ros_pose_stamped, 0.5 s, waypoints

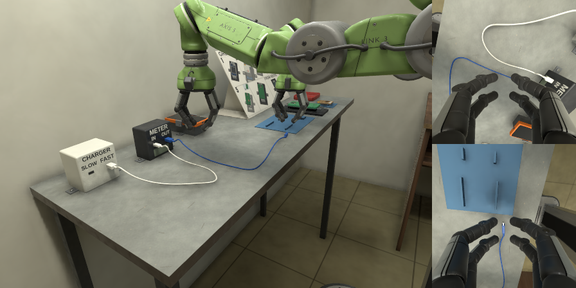R 379 -169 63, 0 0 -100, -99 -11 0, 20, tips 18 -18 147, 18 18 146, -18 18 146, -18 -18 147. L 504 152 118, 5 -1 -100, 91 41 4, 21, tips 19 19 147, 18 -18 146, -18 -18 146, -18 18 146. Base. Camera 60 685 343, 55 -74 -38, -82 -57 -5
right_pose: {position: {x: 0.3788, y: -0.1693, z: 0.0627}, orientation: {x: -0.744, y: 0.668, z: -0.001, w: 0.002}}
right_gripper: {position: 0.0199}
right_thumb: {thumb_x: 0.0184, thumb_y: -0.0180, thumb_z: 0.1465}
right_index: {index_x: 0.0184, index_y: 0.0179, index_z: 0.1464}
right_middle: {middle_x: -0.0184, middle_y: 0.0182, middle_z: 0.1464}
right_ring: {ring_x: -0.0184, ring_y: -0.0178, ring_z: 0.1468}
left_pose: {position: {x: 0.5045, y: 0.1515, z: 0.1180}, orientation: {x: 0.541, y: 0.841, z: 0.011, w: 0.023}}
left_gripper: {position: 0.0213}
left_thumb: {thumb_x: 0.0186, thumb_y: 0.0190, thumb_z: 0.1465}
left_index: {index_x: 0.0184, index_y: -0.0183, index_z: 0.1461}
left_middle: {middle_x: -0.0184, middle_y: -0.0180, middle_z: 0.1461}
left_ring: {ring_x: -0.0184, ring_y: 0.0180, ring_z: 0.1461}
base: {forward: 0.0000, left: 0.0000, turn_left: 0.000}

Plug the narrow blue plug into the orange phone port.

right_pose: {position: {x: 0.3789, y: -0.1693, z: 0.0626}, orientation: {x: -0.744, y: 0.668, z: -0.002, w: 0.002}}
right_gripper: {position: 0.0198}
right_index: {index_x: 0.0184, index_y: 0.0178, index_z: 0.1464}
right_middle: {middle_x: -0.0184, middle_y: 0.0180, middle_z: 0.1464}
right_ring: {ring_x: -0.0184, ring_y: -0.0177, ring_z: 0.1469}
left_pose: {position: {x: 0.4706, y: 0.1491, z: 0.1207}, orientation: {x: 0.714, y: 0.700, z: -0.002, w: -0.003}}
left_gripper: {position: 0.0234}
left_thumb: {thumb_x: 0.0186, thumb_y: 0.0197, thumb_z: 0.1469}
left_index: {index_x: 0.0184, index_y: -0.0199, index_z: 0.1466}
left_middle: {middle_x: -0.0184, middle_y: -0.0192, middle_z: 0.1466}
left_ring: {ring_x: -0.0184, ring_y: 0.0192, ring_z: 0.1466}
